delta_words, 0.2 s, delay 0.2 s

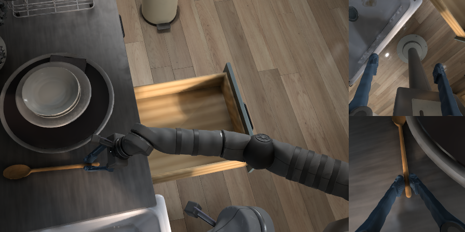R -188 1152 331, -68 73 -9, -13 0 99, 11. L 166 880 69, 0 100 0, 69 0 72, 124. Camera 2071, 7 91 40, 100 -7 0

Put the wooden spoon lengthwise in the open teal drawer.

R right 10 up 1 away 1 tipaway 0 close 11 L right 0
